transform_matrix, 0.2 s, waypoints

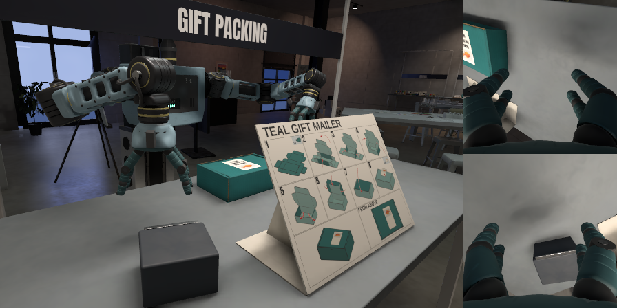R 520 -409 125, 0 0 -100, 70 72 0, 112, tips 19 -66 131, 19 66 131, -19 66 131, -19 -66 131. L 480 304 152, 0 -42 -91, 1 91 -42, 88, tips 18 52 131, 19 -52 131, -19 -52 131, -19 52 131. Base. Camera 994 -744 349, -61 75 -26, 77 64 3
right matrix: -0.716 0.698 -0.002 0.520 0.698 0.716 0.002 -0.409 0.003 0.000 -1.000 0.125; gripper: 0.112; thumb: 0.019 -0.066 0.131; index: 0.019 0.066 0.131; middle: -0.019 0.066 0.131; ring: -0.019 -0.066 0.131
left matrix: -1.000 0.010 -0.002 0.480 0.010 0.907 -0.422 0.304 -0.002 -0.422 -0.907 0.152; gripper: 0.088; thumb: 0.018 0.052 0.131; index: 0.019 -0.052 0.131; middle: -0.019 -0.052 0.131; ring: -0.019 0.052 0.131
base: 0.000 0.000 0.000

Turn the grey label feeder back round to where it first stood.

right matrix: -0.716 0.698 0.000 0.520 0.698 0.716 0.000 -0.408 0.000 0.000 -1.000 0.126
left matrix: -1.000 0.010 -0.001 0.479 0.010 0.906 -0.423 0.304 -0.004 -0.423 -0.906 0.152; thumb: 0.018 0.053 0.131
base: 0.024 -0.029 0.088
